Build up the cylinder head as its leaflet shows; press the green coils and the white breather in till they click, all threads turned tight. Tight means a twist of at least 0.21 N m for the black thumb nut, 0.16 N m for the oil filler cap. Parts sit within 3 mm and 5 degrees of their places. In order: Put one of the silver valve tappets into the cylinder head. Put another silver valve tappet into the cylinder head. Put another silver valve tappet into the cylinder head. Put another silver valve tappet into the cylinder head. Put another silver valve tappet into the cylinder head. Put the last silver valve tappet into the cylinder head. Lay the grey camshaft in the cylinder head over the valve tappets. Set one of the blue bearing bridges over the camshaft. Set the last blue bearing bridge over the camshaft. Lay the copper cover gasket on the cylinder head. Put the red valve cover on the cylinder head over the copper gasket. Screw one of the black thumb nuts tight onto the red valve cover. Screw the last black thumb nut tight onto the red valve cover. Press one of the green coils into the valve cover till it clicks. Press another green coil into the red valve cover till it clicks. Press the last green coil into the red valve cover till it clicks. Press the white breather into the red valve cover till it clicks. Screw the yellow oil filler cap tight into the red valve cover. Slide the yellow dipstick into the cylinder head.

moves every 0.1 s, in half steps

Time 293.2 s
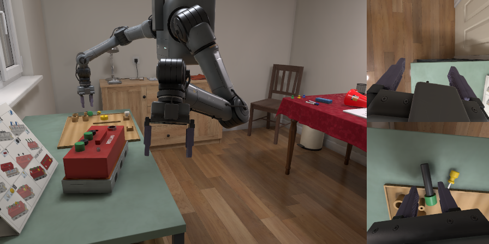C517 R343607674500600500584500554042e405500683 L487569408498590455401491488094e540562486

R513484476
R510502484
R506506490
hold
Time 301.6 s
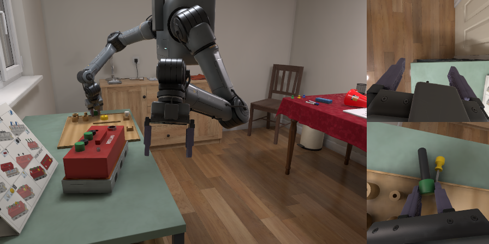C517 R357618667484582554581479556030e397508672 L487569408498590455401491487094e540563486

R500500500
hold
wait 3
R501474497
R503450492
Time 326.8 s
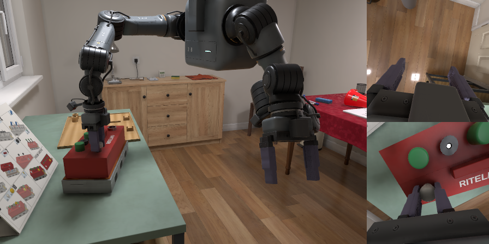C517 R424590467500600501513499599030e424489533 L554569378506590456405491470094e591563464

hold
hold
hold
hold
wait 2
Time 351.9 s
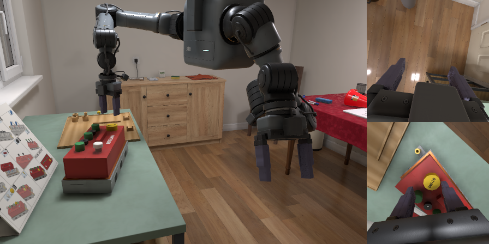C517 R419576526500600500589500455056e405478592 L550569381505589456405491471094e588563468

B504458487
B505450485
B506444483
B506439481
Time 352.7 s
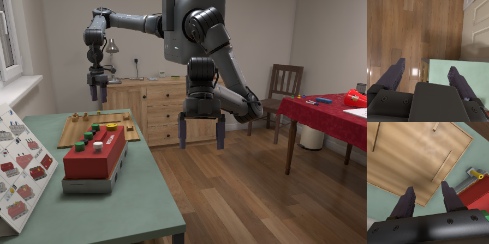C517 R391576581499600500584501445056e385478648 L506569423501590456402491481094e553563505

B506446483
B505452486
B504461488
B503470490
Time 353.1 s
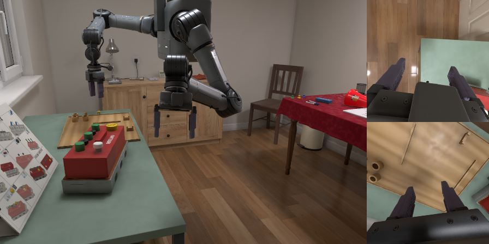C517 R381576606499600500581501441056e378478673 L488569443499590456401491485094e539563522

B502481494
B501492498
hold
hold
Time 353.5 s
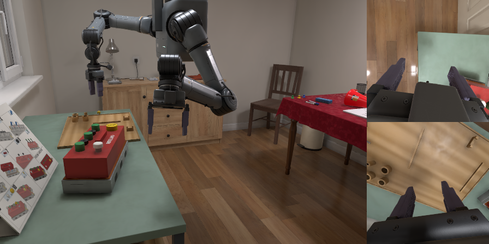C517 R379576611500600500580500441056e376478679 L484569447498589455401491486094e536563526

hold
hold
hold
hold
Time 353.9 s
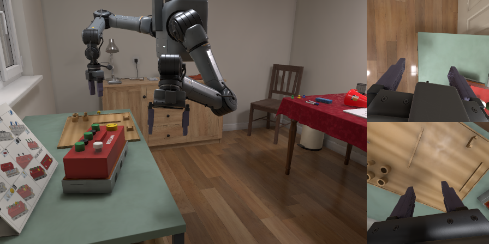C517 R379576611500600500580501441056e376478678 L485569447498590455401491486094e536563526

R490510531496492502500
R478522563492484506500
R473530581486478509500
R472530583484472509495
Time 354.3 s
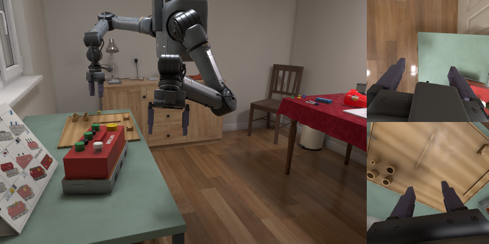C517 R375580623496600494586500450056e381481694 L484569447498590456401491486094e536563526

R470530584482470508500e561522617
R470530584481470507490e572522612
R471528586481470507500e578524603 Le500498500
R475528584481470507496
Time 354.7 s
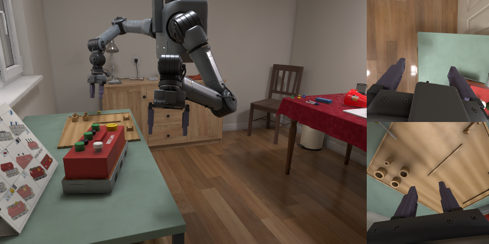C517 R369586642494598479596499471046e396486719 L485569447498590456401491486094e536563525

R472530583481470507500
R475532584482470504500
R473528585479470503500
R475528584479470503500
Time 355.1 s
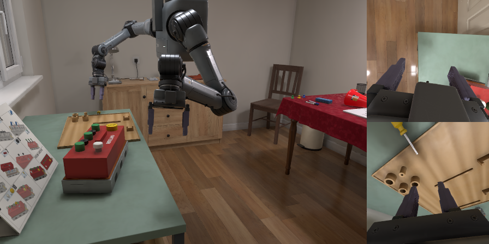C517 R363593660498593463600500493042e410490732 L485569447498590455401491486094e536563526

R475528584480468500500
R476530582482468499500
R478536576482472499500e483518488
R484544565484476499500e468524479
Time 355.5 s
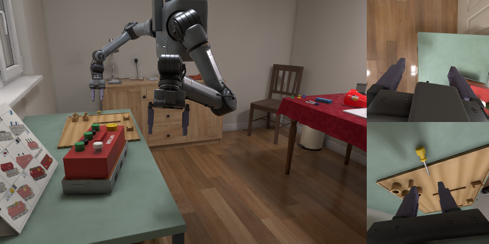C517 R358600679508587451599500516042e411493732 L484569447498590455401491486094e536563526

R490546540490484498500
R494540516496492500500
R498526505
hold
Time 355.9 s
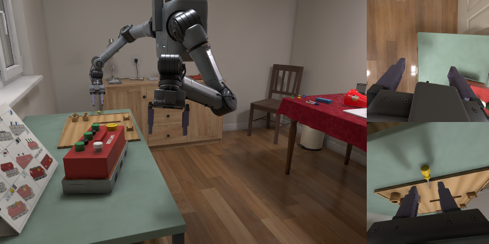C517 R356608684513584447597500524042e405497727 L484569447498589455401491486094e536563526

hold
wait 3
R499500498
hold
hold
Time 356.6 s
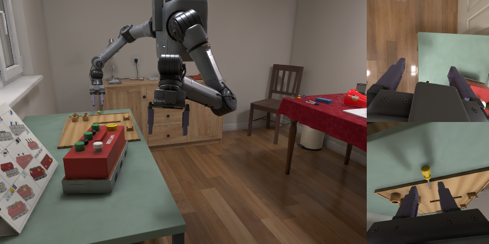C517 R356609684513584447597500524042e405497727 L485569447498590455401491486094e536563526

hold
R501518502
R501536502
R503542501
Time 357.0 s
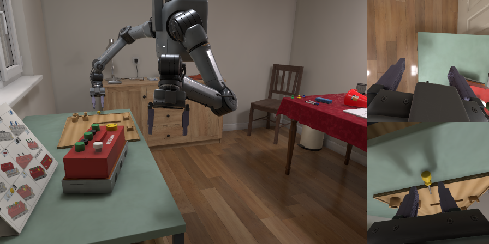C517 R356614685513584447597500524042e404499726 L485569447498590455401491486094e536563526

R500538500
R499534503
R498530501
R500518500
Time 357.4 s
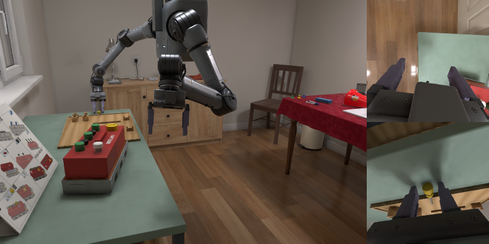C517 R356621685513584447597500524042e402504723 L485569447498589455401491486094e536563526

hold
hold
R500498500500500500494
R500500500
hold
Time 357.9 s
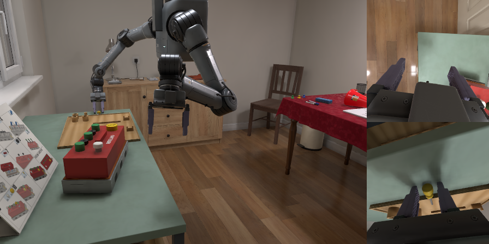C517 R356621685513584447597500524036e401504723 L485569447498590455401491486094e536563526

R500500500500500500494
R500500500500500500494
R500500500502500499494
R500500500502500499494
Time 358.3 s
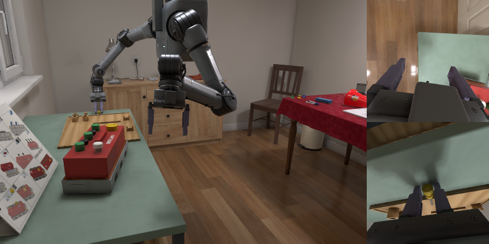C517 R356621685513584447597500524028e401504722 L485569447498590455401491486094e536563526

R500500500500500500494
R501500502500500500494
R501500502500500500494
R500500500
R500500500500500500494
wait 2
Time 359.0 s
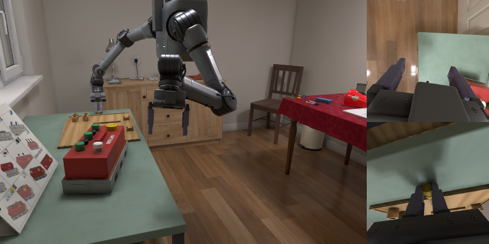C517 R356621685513584447597500524021e401504722 L485569447498590455401491486094e536563526

R501478497
R503456492
R510454480504490500500
R520464467510480502500
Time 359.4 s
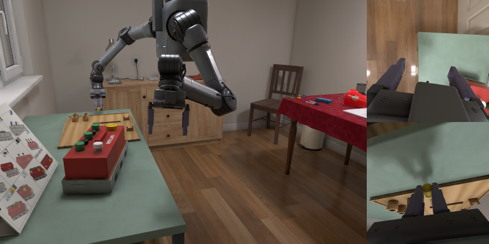C517 R357614683514585449596500527021e403500725 L485569447498590456401491486094e536563526

R525472458513474505500
R526480457516470506500
R527486454517468508500
R526488451517466508500
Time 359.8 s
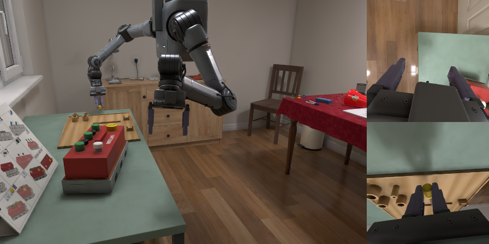C517 R363609673519591463588500547021e402496724 L484569447498590455401491486094e536563526

R526490451515466509500
R525490453514468511500
R525488453514468511500
R525488453514468511500
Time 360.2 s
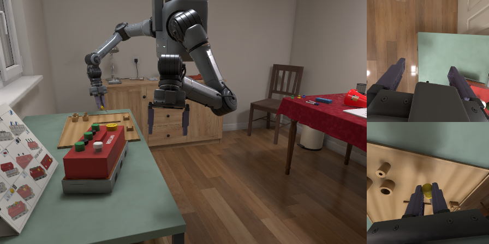C517 R369606663519596480573500568021e397494719 L485569447498590455401491486094e536563526

R524488452513468514500
R523488450511468515500
R522488452511468515500
R521488451509468516500
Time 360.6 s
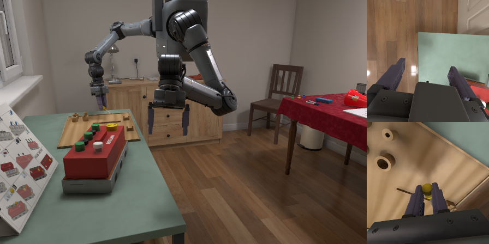C517 R374604652512599493554500584021e391492712 L485569447498589455401491486094e536563526

R521488451508468516500
R521488451508468516500
R521486451508468516500
R522486448506468517500
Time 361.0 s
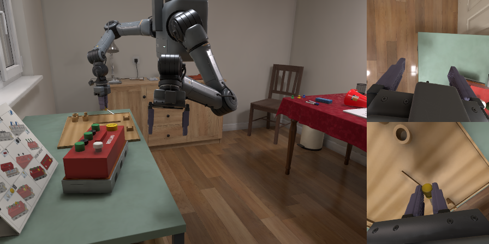C517 R379601641499600500531500595021e384492702 L485569447498589455401491486094e536563526

R522488448504468518500
R520488449504468518500e473492437
R520486449503468516500e473490437
R520486447501468517500e478494438
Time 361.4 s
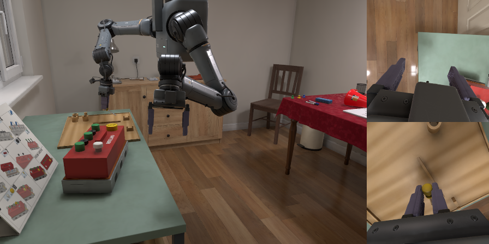C517 R384598629486599501506500600021e378490689 L484569447498589455401491486094e536563526

R521486446499468518500
R523486445498468519500
R522486443498468519500
R521486444498468519500
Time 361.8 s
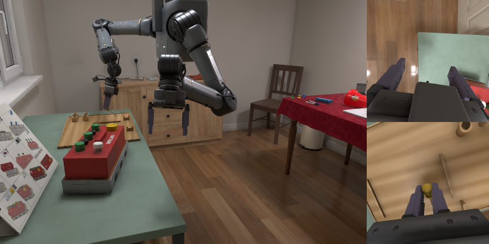C517 R388595618473596496484500599021e375490675 L485569447498589455401491486094e536563526

R521486444495468518500
R523486445492466517500
R525486444492466517500e498498448
R524486443492468517500
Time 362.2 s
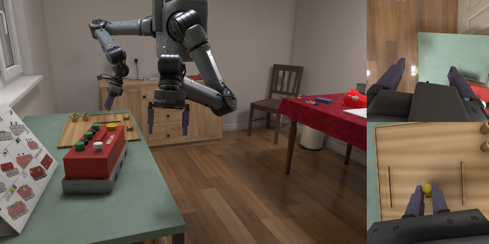C517 R393592606463591484460500591021e374491662 L485569447498589455401491486094e536563526

R523484441490468516500
R524484443490468516500
R524484443490468516500
R525484440487468515500
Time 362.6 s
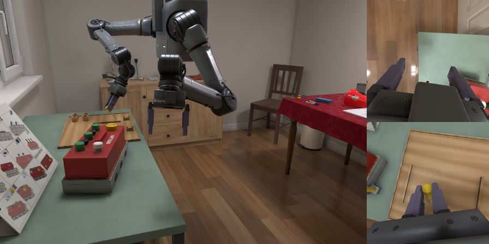C517 R399588591458584465436499577021e375492654 L485569447498590455401491486094e536563526

R526484442486468513500
R529486443485466511500e502486508
R530484442484466509500
R528482441484468509500e500478500
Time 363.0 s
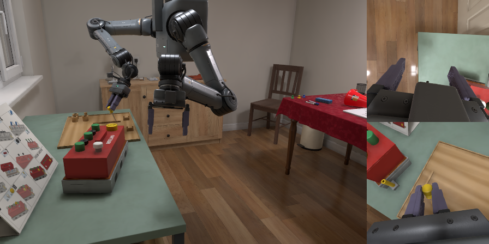C517 R405585578461575446419500558021e375490654 L485569447498590455401491486094e536563526

R528482441484468508500e498492505
R530480440482466508500e500508509 Le500500500
R528480441481466507500e501524513
R528480441481466507500e500540513
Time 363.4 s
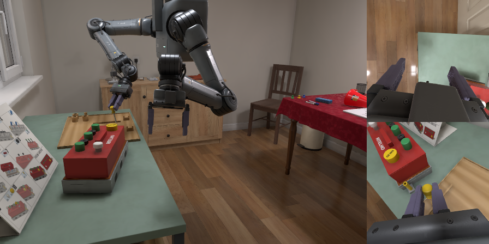C517 R411582567471567432408500539021e374492655 L484569447498590455401491486094e536563526

R530480440480466505500e502548519
R532480441479466503500e505554520
R531484444479466503500e506556523
R531488444479468503500e508556518
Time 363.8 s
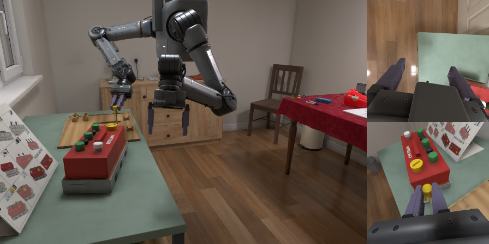C517 R418578554488555418401500515021e375503659 L485569447498590455401491486094e536563526

R529496447483474501500e512558508
R526510455488480499500e513554500
R516526473493488499500e515554504
R506532489e512540503
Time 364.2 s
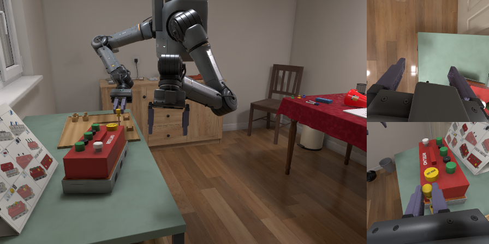C517 R424580542503546411400500496021e378515659 L485569447498589455401491486094e536563526

R501522497e506520499
Re502506499
hold
hold
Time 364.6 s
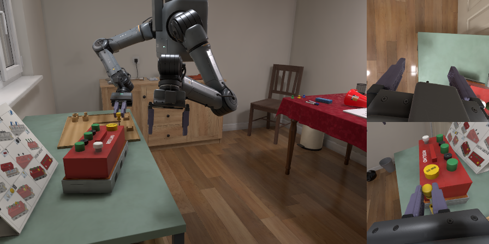C517 R424582542503545411400500496021e379518659 L485569447498590455401491486094e536563526

R501510502502500499500
R503520501504500498500
R503522501
R500518500
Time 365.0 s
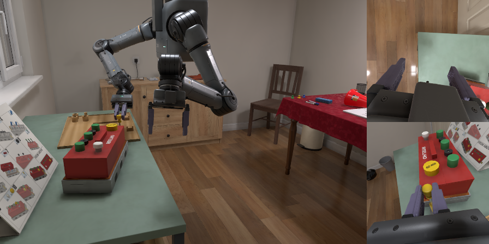C517 R425586542504547412400500496021e380519659 L485569447498589455401491486094e536563526

R500510500
R500504500
hold
hold
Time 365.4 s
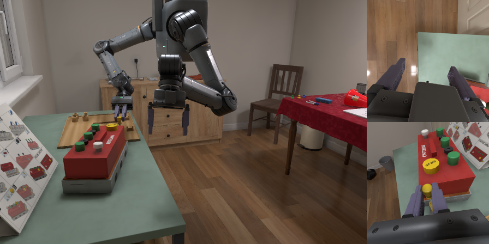C517 R425587542504547412400500496021e380520659 L485569447498590455401491486094e536563526

R500516500
R500534500e513530505
R500540500e519544513
R500540500e518538510
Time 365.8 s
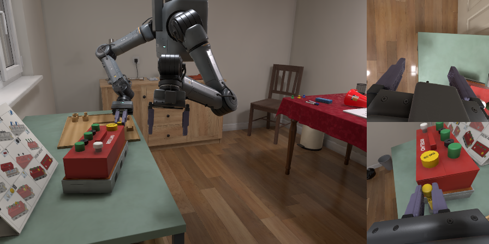C517 R425594542504547412400500496021e383526660 L485569447498590456401491486094e536563526

R500534500
R500526500
hold
R498508501
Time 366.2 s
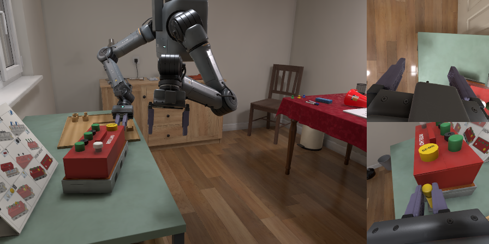C517 R425598542504546411400501496021e385529660 L485569447498590455401491486094e536563526

hold
hold
R500508500503500501512
hold
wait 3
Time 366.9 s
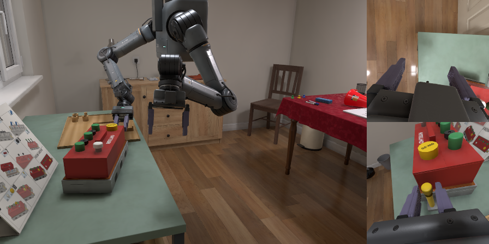C517 R425599542504546412400500496032e385530660 L484569447498590455401491486094e536563526

hold
hold
hold
R499486518
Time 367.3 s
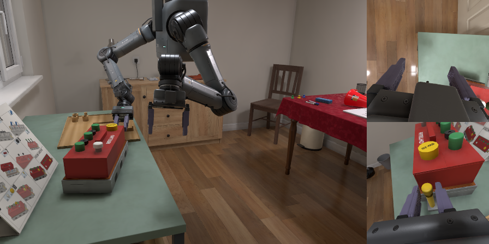C517 R425599542504547412400500496033e385530660 L485569447498589455401491486094e536563526

R499470536500500500505
R499452555
R505436564500500500520e495474579
R511424563e500474586
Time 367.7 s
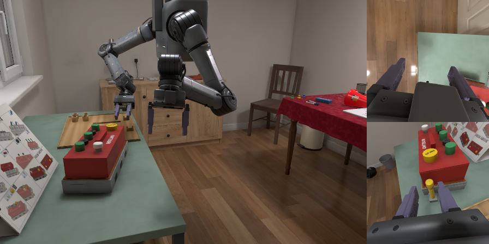C517 R425587555504547412400500496050e383524672 L484569447498590456401491486094e536563526

R516420559500500500522e497462570
R517418552
R517426547500500500506
R514444535
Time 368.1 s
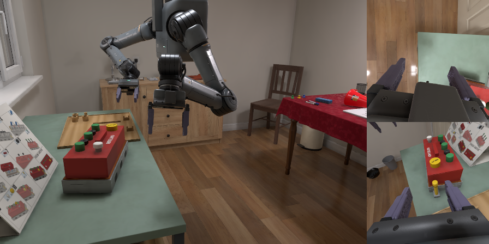C517 R429569567503547412400500496070e382515687 L484569447498590456401491486094e536563526

R508464523
R504482509
hold
R500500500
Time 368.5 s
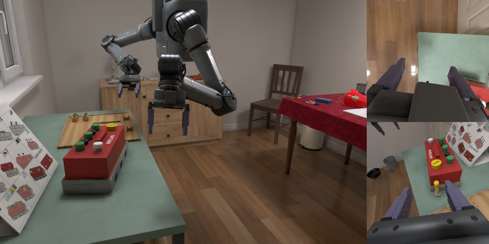C517 R430566569503547412400500496070e383513690 L485569447498590455401491486094e536563526

hold
hold
hold
hold
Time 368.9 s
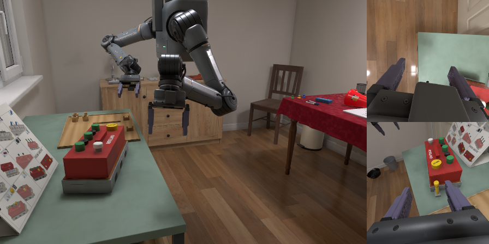C517 R430566569504547412400500496070e383513690 L485569447498590455401491486094e536563526

hold
hold
hold
hold
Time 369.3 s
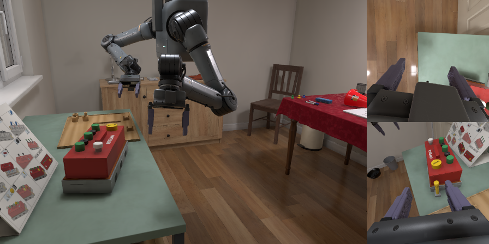C517 R430566569504547412400500496070e383513690 L485569447498590455401491486094e536563526

done
